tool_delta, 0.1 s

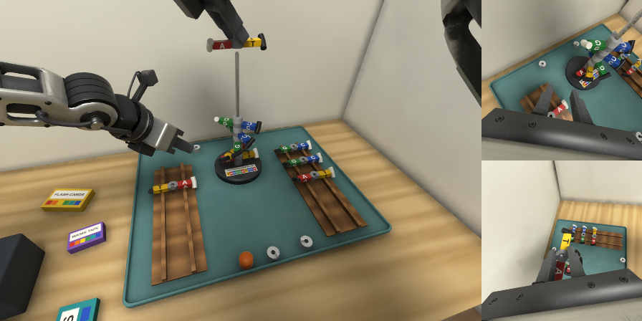R -9 91 448, 50 77 40, 62 0 -78, 23. L -135 300 392, 35 76 54, 84 0 -54, 34. Base. Head -12 42. Camera 429, 0 66 75, 100 0 0

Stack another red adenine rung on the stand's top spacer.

R496501505500500500477 L500550499500500500500 B500500500
